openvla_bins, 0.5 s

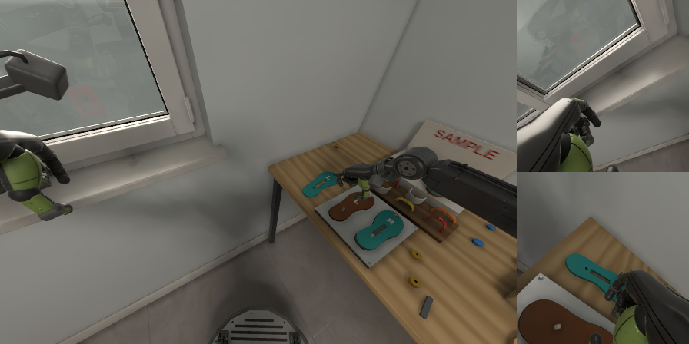R 317 68 607, 4 74 67, -49 -57 66, 32, tips 15 14 113, 15 79 113, 6 44 74, -10 40 66, -22 39 59. L -295 35 264, 0 72 69, 63 54 -56, 38, tips 15 -10 115, 15 -84 116, 6 -44 74, -10 -40 66, -21 -39 59. Base. Head 1 44. Camera 542, 0 -72 -70

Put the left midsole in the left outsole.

86 86 177 133 107 115 89 128 126 126 128 130 127 128 128 128 128 128 129 128 128 128 128 128 129 128 128 128 101 128 128 128 128 128 128 128 128 128 128 128 128 128 128 128 128 128 128 128 128
